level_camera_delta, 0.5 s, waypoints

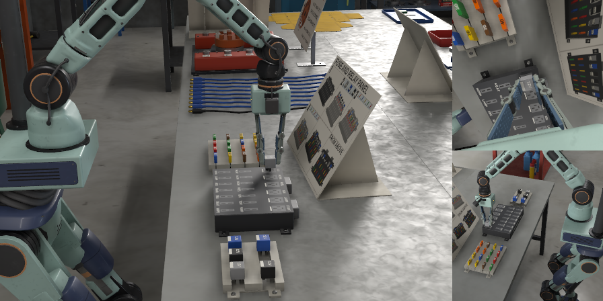R 95 671 1721, -1 100 0, 100 1 3, 27. Base. Camera 1558, -1 36 93, 100 3 0

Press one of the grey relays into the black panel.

R500518500500500500489
